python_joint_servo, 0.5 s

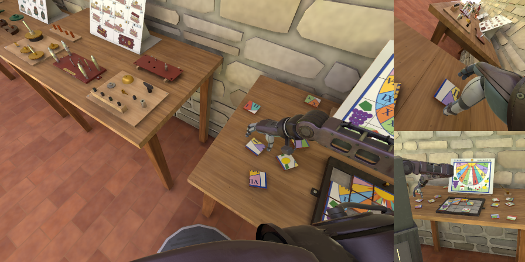R joints 2 76 -26 114 70 -38 -4, 400 -294 888, -1 0 -100, 84 55 -1, 74, tips 13 -4 105, 20 83 105, 5 83 105, -8 34 55, -18 33 50. Torso joints 722. Base. Camera 120 -17 1432, 55 -11 -83, -19 -98 0
arm.servo_j([0.035, 1.326, -0.454, 1.984, 1.215, -0.667, -0.077])
arm.gripper.move(0.074)
arm.move_thumb(0.013, -0.004, 0.105)
arm.move_index(0.020, 0.083, 0.105)
arm.move_middle(0.005, 0.083, 0.105)
arm.move_ring(-0.008, 0.034, 0.055)
arm.move_little(-0.018, 0.033, 0.050)
torso.move(0.722)
base.move(0.000, 0.000, 0.000)

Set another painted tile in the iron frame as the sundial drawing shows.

arm.servo_j([0.024, 1.282, -0.478, 1.934, 1.200, -0.632, -0.131])
arm.gripper.move(0.064)
arm.move_thumb(0.013, 0.000, 0.105)
arm.move_index(0.020, 0.077, 0.105)
arm.move_middle(0.005, 0.078, 0.105)
